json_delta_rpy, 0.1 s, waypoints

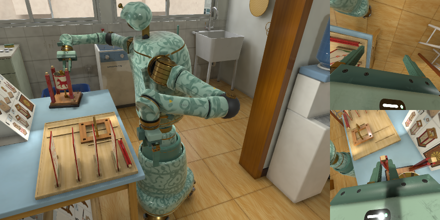R 497 -361 251, 14 68 -72, 98 -21 0, 19. L 239 486 176, 1 -1 -100, 0 100 -1, 110. Base. Camera 441 1112 717, -33 -81 -48, -93 37 2

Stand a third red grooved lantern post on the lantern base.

{"right": {"position": {"x": -0.9, "y": -1.5, "z": -0.4}, "rotation": {"roll": -0.1, "pitch": 0.5, "yaw": -0.4}, "grip": 0.00}, "left": {"position": {"x": 0.5, "y": -0.1, "z": 0.4}, "rotation": {"roll": 0.6, "pitch": 0.4, "yaw": 0.1}}, "base": {"forward": 0.3, "left": 0.0, "turn_left": 0.0}}
